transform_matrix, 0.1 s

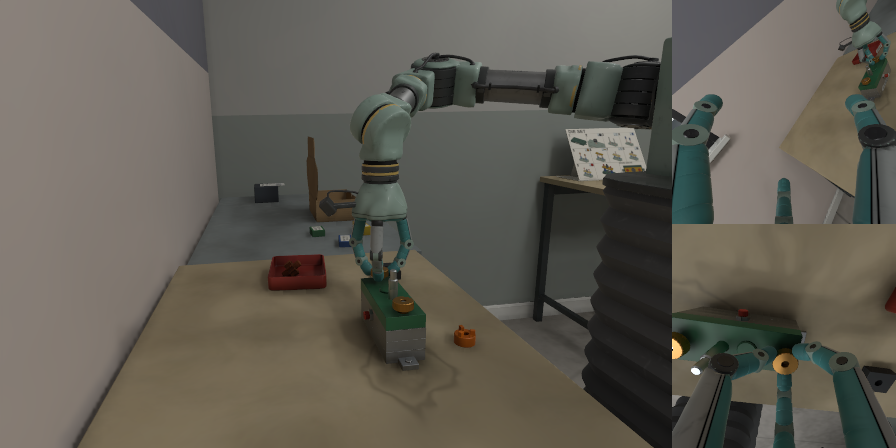R 521 -215 91, 0 0 -100, -39 -92 0, 23, tips 0 -18 146, 19 9 146, -17 11 146. L 418 309 325, 79 -61 -11, -62 -76 -21, 142, tips 0 82 147, 71 -41 147, -71 -41 147. Base. Camera 725 465 337, -18 -96 -23, -98 19 -2
right matrix: 0.921 -0.389 0.002 0.521 -0.389 -0.921 0.000 -0.215 0.002 -0.001 -1.000 0.091; gripper: 0.023; thumb: 0.000 -0.018 0.146; index: 0.019 0.009 0.146; middle: -0.017 0.011 0.146
left matrix: -0.047 -0.615 0.787 0.418 -0.234 -0.759 -0.607 0.309 0.971 -0.212 -0.109 0.325; gripper: 0.142; thumb: 0.000 0.082 0.147; index: 0.071 -0.041 0.147; middle: -0.071 -0.041 0.147
base: 0.000 0.000 0.000

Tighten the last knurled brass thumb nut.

right matrix: 0.502 -0.865 0.000 0.518 -0.865 -0.502 -0.002 -0.216 0.002 0.001 -1.000 0.091; gripper: 0.008; thumb: 0.000 -0.002 0.138; index: -0.005 0.000 0.133; middle: 0.003 -0.003 0.134
left matrix: -0.047 -0.615 0.787 0.417 -0.234 -0.759 -0.607 0.309 0.971 -0.212 -0.108 0.325
